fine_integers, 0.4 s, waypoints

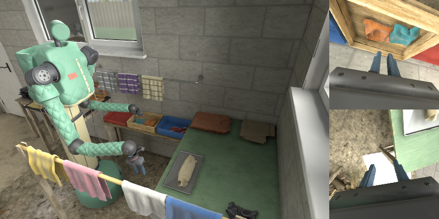R 808 -313 937, 24 1 -97, 97 0 24, 47. L 346 492 780, -1 62 -78, -100 -6 -4, 17. Base. Camera 1359 -1054 1974, -36 77 -53, 92 39 -6
80780,-31270,93686,20889,20955,2650,4654,34613,49215,78021,-18938,17569,6211,1708,0,0,0

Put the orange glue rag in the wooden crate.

80791,-31116,93729,20889,20957,2648,4654,37400,60810,67626,-20915,20829,2724,4029,6,-2,0
